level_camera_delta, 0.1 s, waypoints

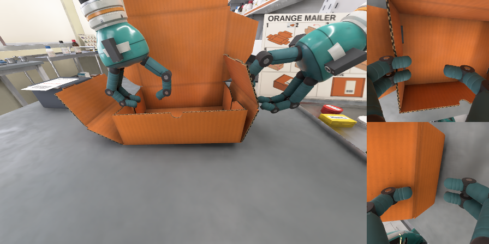R 148 104 246, -67 72 18, 74 66 13, 45, tips 0 -31 129, 12 30 131, -12 31 131. L -82 125 269, 25 97 8, 97 -24 -5, 45, tips 0 31 129, 12 -31 131, -12 -32 131. Base. Head 0 34. Camera 191, 0 56 83, 100 0 0

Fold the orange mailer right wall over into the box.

R457491504499507474501t500500500i500499500m500501500 L499510498499500498503t500500501i500498502m500494502 B500500500 E501500
